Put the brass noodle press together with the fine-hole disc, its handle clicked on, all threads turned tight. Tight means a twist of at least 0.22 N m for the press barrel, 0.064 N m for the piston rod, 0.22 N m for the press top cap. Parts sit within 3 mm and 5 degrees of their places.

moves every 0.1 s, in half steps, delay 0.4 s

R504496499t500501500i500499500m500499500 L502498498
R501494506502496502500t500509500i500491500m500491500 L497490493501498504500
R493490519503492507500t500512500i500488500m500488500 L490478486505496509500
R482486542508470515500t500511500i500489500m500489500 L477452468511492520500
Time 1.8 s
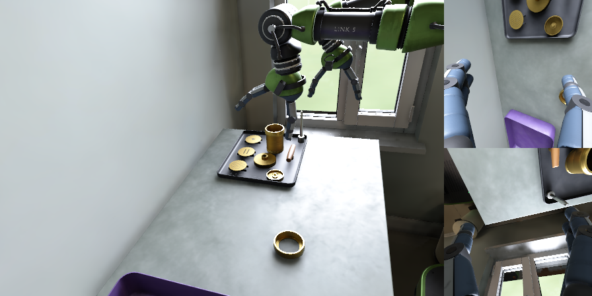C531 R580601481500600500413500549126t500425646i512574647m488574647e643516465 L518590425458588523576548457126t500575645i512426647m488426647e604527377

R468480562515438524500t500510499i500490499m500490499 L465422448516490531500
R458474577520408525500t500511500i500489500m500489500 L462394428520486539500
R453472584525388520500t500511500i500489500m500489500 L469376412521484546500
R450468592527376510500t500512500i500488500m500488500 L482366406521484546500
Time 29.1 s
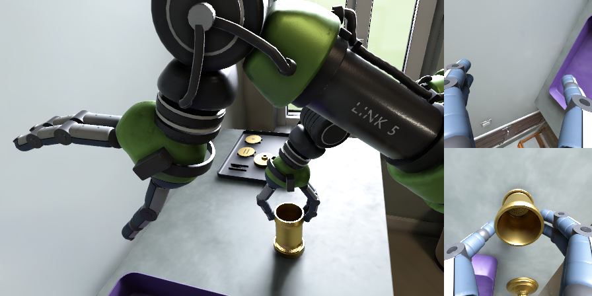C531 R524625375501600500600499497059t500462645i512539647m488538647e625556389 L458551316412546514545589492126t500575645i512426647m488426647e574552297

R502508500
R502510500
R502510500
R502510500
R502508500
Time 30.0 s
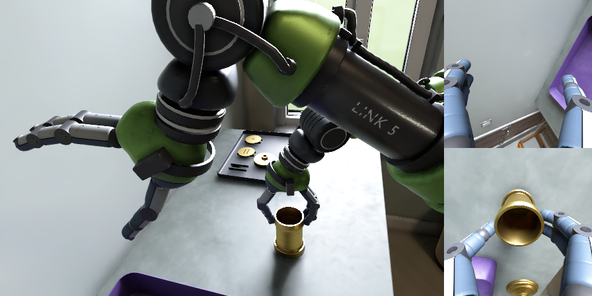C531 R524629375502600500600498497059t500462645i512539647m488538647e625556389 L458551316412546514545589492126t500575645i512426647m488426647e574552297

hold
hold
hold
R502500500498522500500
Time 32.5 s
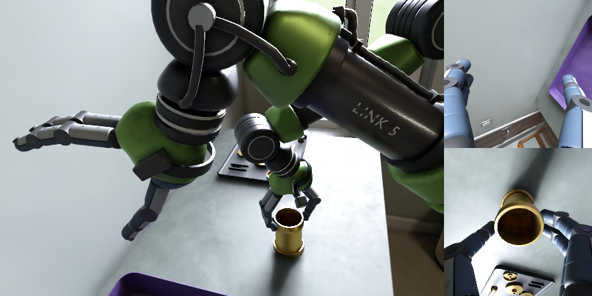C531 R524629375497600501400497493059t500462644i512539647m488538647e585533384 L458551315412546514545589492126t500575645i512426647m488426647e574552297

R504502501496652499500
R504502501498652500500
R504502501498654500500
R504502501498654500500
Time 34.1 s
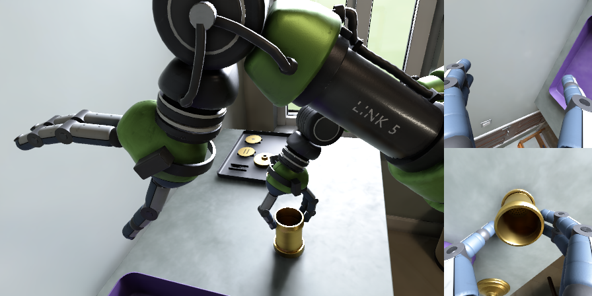C531 R524629375501600499596499529059t500462644i512539647m488538647e624556391 L458550316412546514545589492126t500575645i512426647m488426647e574552297

R504498499t500505500i500495500m500495500
R504496499t500499500i500501500m500501500
R504496499500496500500t500498500i500502500m500502500
R502498498500476500500t500497500i500503500m500503500
R502498498502450500500t500495500i500505500m500505500
R502498500502416500500t500493500i500506500m500506500
R502498500502390500500i500504500m500504500
R502496500502370500500t500497501
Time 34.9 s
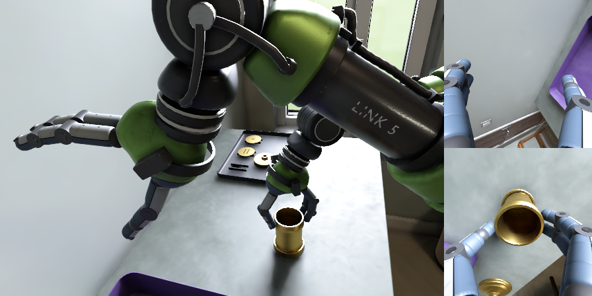C531 R524629375501600500596499528064t500460645i512541647m488541647e624556391 L458551316412546514545589492126t500575645i512426647m488426647e574552297

R500496500502356500500
R498494500500350500500
R498494500500348500500
R500496500498348500500
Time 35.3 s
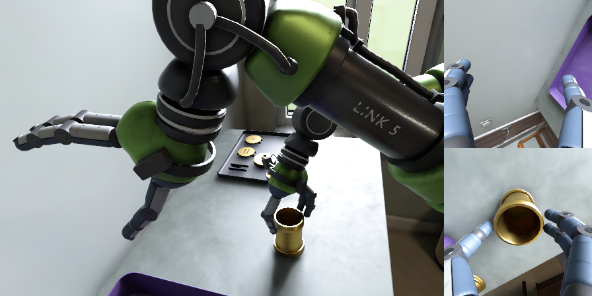C531 R524629375502600502579497561075t500454645i512546647m488546647e622555392 L458550316412546514545589492126t500575645i512426647m488426647e574552297

R502496500498346500500
R504496501498346500500
R504496499500346500500
R506496499500348498500
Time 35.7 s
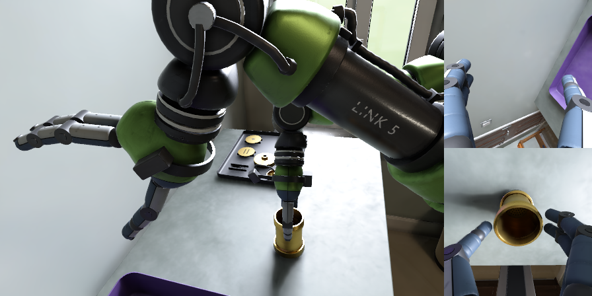C531 R524629375500600505511496599076t500453646i512546647m488546647e610550393 L458551316412546514545589492126t500575645i512426647m488426647e574552297

R504496499500348498500
R504496501500348498500
R506496501500348498500
R506496501500348500500
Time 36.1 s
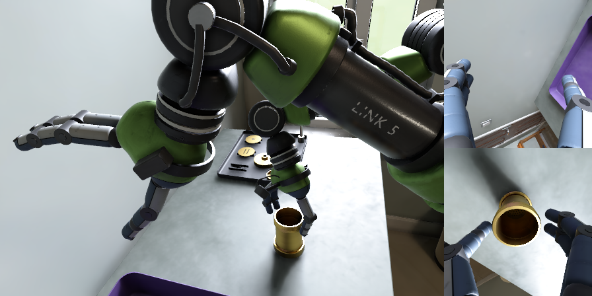C531 R524629376496600503433495574076t500453646i512546647m488546647e596542391 L458551316412546514545589492126t500575645i512426647m488426647e574552297

R506496501502348500500
R506498501502346500500
R504496501502346500500
R504498503502348500500
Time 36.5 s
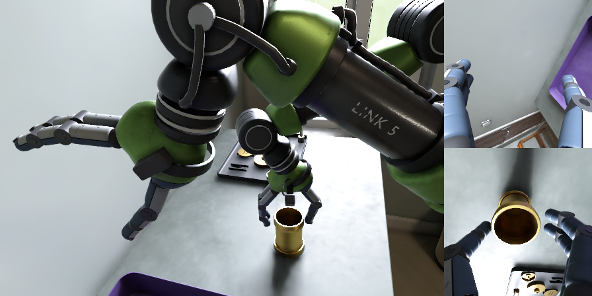C531 R523629376495600499400495499076t500453646i512546647m488546647e587535386 L458551316412546514545589492126t500575645i512426647m488426647e574552297

R504498503502348500500
R504498503504348503500
R504498503504346503500
R504496503504346503500
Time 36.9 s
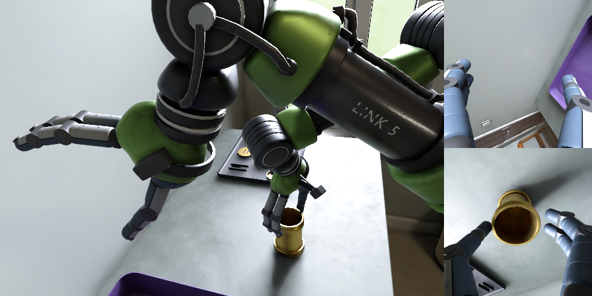C531 R524629375497600495434494425076t500453646i512546647m488546647e593539382 L458551316412546514545589492126t500575645i512426647m488426647e574552297

R504498503502348502500
R504498503502350502500
R504498503501352504500
R502498502501360504500
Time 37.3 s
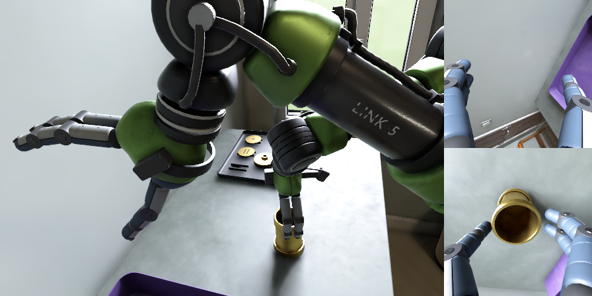C531 R523629375501600494512494401076t500453646i512546647m488546647e606548382 L458551316412546514545589492126t500575645i512426647m488426647e574552297

R500496502499372504500
R497496504499404506500
hold
hold
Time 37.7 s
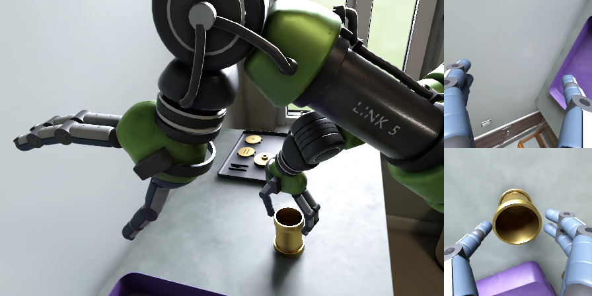C531 R524629375505600496582494443076t500453646i512546647m488546647e618554386 L458551316412546514545589492126t500575645i512426647m488426647e574552297

hold
R504500501500498500500
hold
R502498500
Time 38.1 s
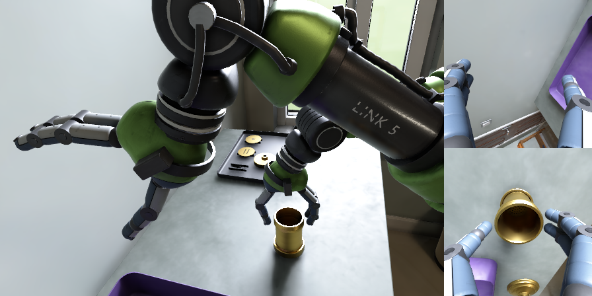C531 R524628375504600499600496498076t500453646i512546647m488546647e623555389 L458551316412546514545589492126t500575645i512426647m488426647e574552297

R502498500t500504500i500495500m500495500
R504498501502500498500
R506500501t500504500
Rt500505500i500495500m500495500
R506500501502500500500t500505500i500495500m500495500
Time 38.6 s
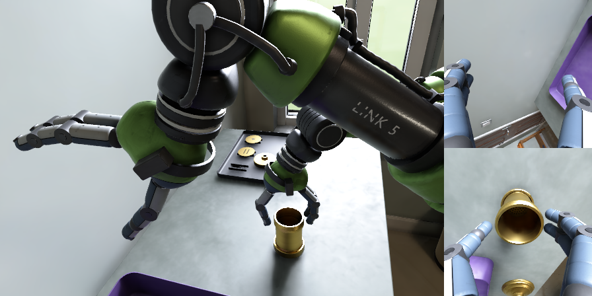C531 R524628375504600499600496501076t500453646i512546647m488546647e623555390 L458551316412546514545589492126t500575645i512426647m488426647e574552297

Rt500505500i500495500m500495500
R504500501500506500500t500500499i500495500m500499500
R502500500500528500500t500509499i500494499m500494499
R502500500500556500500t500523495i500484497m500483497
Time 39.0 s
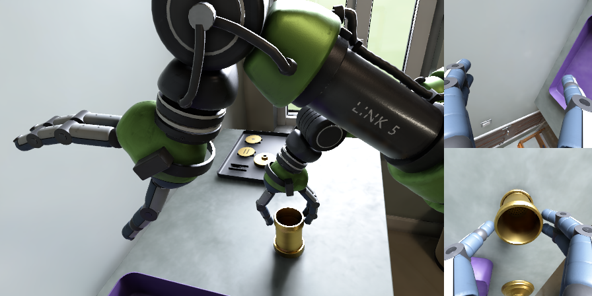C531 R524628376504600500600496501065t500458646i512541647m488540647e623555389 L458551316412546514545589492126t500575645i512426647m488426647e574552297

R502498500500588498500t500536489i500475494m500474494
R504500501500614498500t500536489i500474494m500473494
R502502500500634498500t500536488i500472493m500471493
R502504502500646500500t500535489i500471493
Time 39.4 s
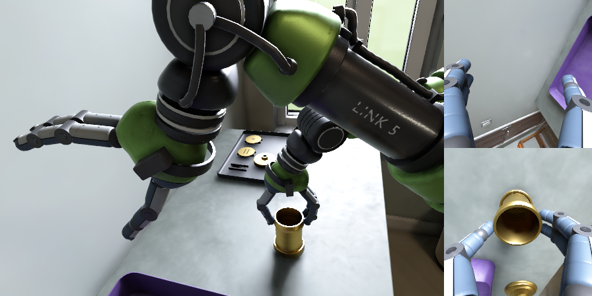C531 R524629376505600500600495494062t500459645i512538647m488538647e623555389 L458551316412546514545589492126t500575645i512426647m488426647e574552297

R502504502500652500500
R502504502502654500500
R502504502502654500500
R502504500502654500500
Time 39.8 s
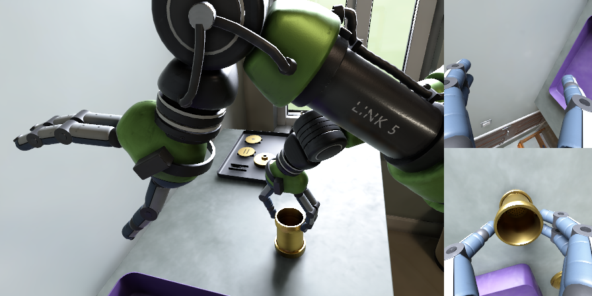C531 R524629376505600496578494438059t500462644i512538646m488538646e619554387 L458550316412546514545589492126t500575645i512426647m488426647e574552297

R502504500500654500500
R502504500500654498500
R502504500500654498500
R504504501500654498500
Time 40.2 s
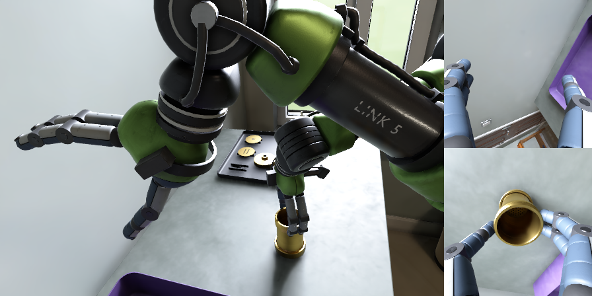C531 R525629376500600494505494400059t500462644i512538646m488538646e607548383 L458550316412546514545589492126t500575645i512426647m488426647e574552297

R504504501498654498500
R504504503498654500500
R504504503498654500500
R504504503498654500500
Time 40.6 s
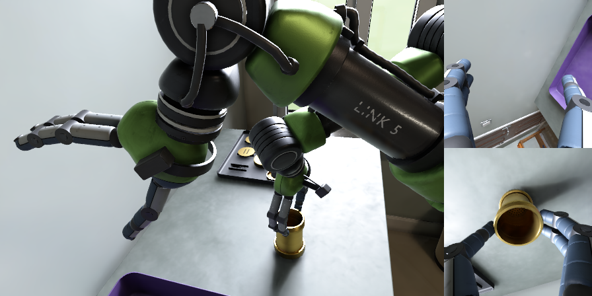C531 R524629375495600497429494430059t500462644i512538646m488538646e594540381 L458550316412546514545589492126t500575645i512426647m488426647e574552297

R502504502498654500500
R502504502498654502500
R502504500498656502500
R504504503498656502500
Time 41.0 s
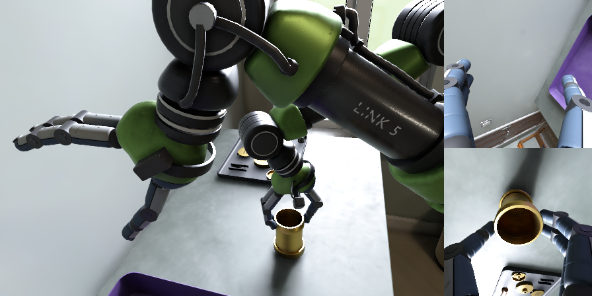C531 R524629375494600502400493506059t500462644i512538646m488538646e588536385 L458551315412546514545589492126t500575645i512426647m488426647e574552297

R504504501498656502500
R504504503500654502500
R504504503500654502500
R504504503499654504500
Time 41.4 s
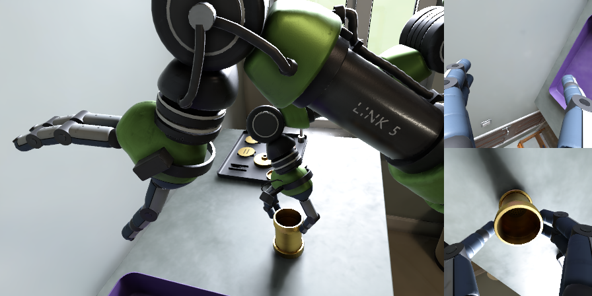C531 R524629375497600506438493578059t500462644i512538646m488538646e595542390 L458550315412546514545589492126t500575645i512426647m488426647e574552297

R504504501499652504500
R504504501501650504500
R504504501501640504500
R502504500501626504500
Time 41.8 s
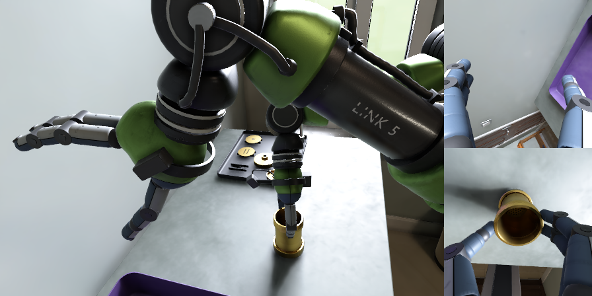C531 R524629375503600507518492598059t500462644i512538646m488538646e608549392 L458551316412546514545589492126t500575645i512426647m488426647e574552297

R502502500499588504500
R502502498500550502500
hold
hold
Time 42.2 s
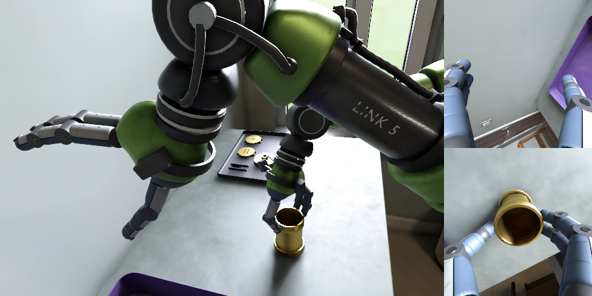C531 R524629376506600504584493555059t500462644i512538646m488538646e619554391 L458550316412546514545589492126t500575645i512426647m488426647e574552297

hold
hold
R502500498t500520496i500483497m500483497
R502498498t500502500i500498500m500498500
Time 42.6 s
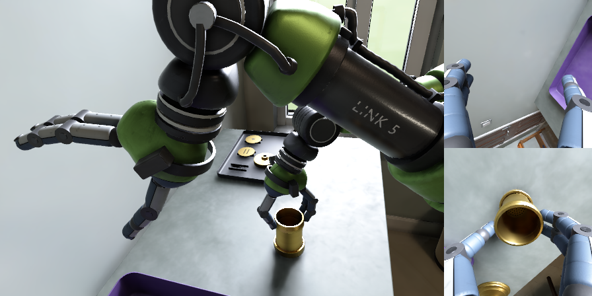C531 R524629376506600502596494527059t500462644i512538646m488538646e622555390 L458550316412546514545589492126t500575645i512426647m488426647e574552297

R502496498t500499500i500501500m500501500
R502496498500496500500t500498500i500502500m500502500
R502498498500476500500t500497500i500503500m500503500
R502498498500450500500t500494500i500506500m500507500
R502498500498418500500t500493501i500507500m500506500
R504498503498390502500t500495501i500504500
R502498502496370501500t500498501
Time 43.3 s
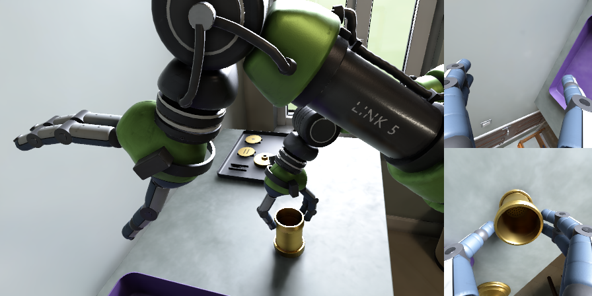C531 R524629376506600502596493528064t500459644i512541647m488540647e622555390 L458551316412546514545589492126t500575645i512426647m488426647e574552297

R500496500496358501500
R500496500496352501500
R500496500496348501500
R502496498496348501500
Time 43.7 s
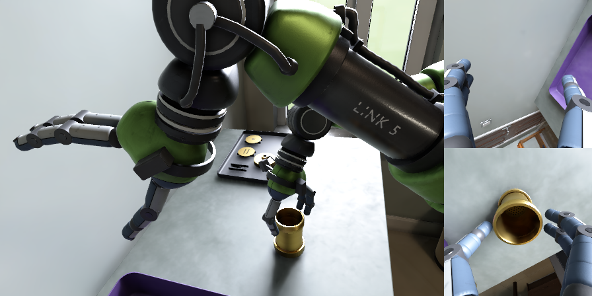C531 R525629376506600505574493567077t500452645i512546647m488546647e620554391 L458550316412546514545589492126t500575645i512426647m488426647e574552297

R502496498496348499500
R504496499496348497500
R504496501498348498500
R504496501498348498500
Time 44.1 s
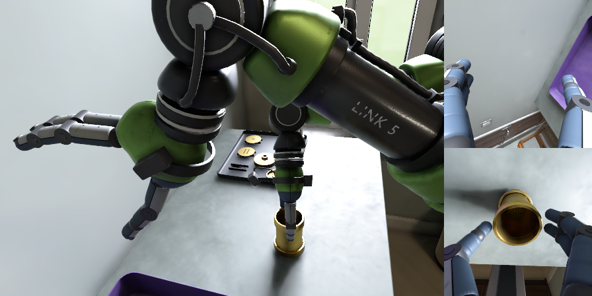C531 R524629376501600506502494600076t500453646i512546647m488546647e610550392 L458551316412546514545589492126t500575645i512426647m488426647e574552297

R504496501498350498500
R504496499499350496500
R506496499501350496500
R506496499500348498500
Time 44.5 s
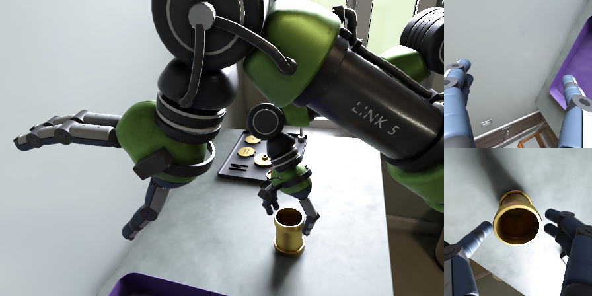C531 R524629376496600504427494568076t500453646i512546647m488546647e596543391 L458551316412546514545589492126t500575645i512426647m488426647e574552297

R506496501500348498500
R504496501500348498500
R504498503502348498500
R504498503502348498500
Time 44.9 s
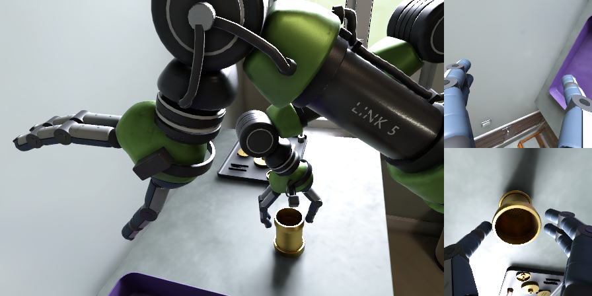C531 R524629376495600500400495492076t500453646i512546647m488546647e587535386 L458551316412546514545589492126t500575645i512426647m488426647e574552297

R504498503502348500500
R504498503502348500500
R506498503502348500500
R504498503502348500500
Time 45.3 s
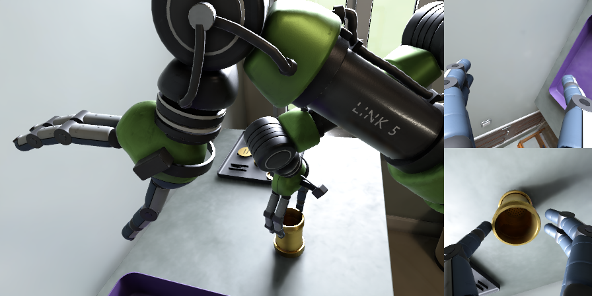C531 R524629376497600496440495420076t500453646i512546647m488546647e592539381 L458551316412546514545589492126t500575645i512426647m488426647e574552297

R504498503502348500500
R504498503500350500500
R504498503500350502500
R502496502500358502500
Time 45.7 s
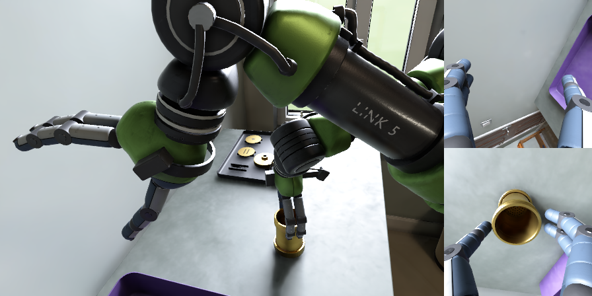C531 R524629376501600495519495402076t500453646i512546647m488546647e605547382 L458551316412546514545589492126t500575645i512426647m488426647e574552297

R500496502499372504500
R498496502499408504500
R497498504499448504500
hold
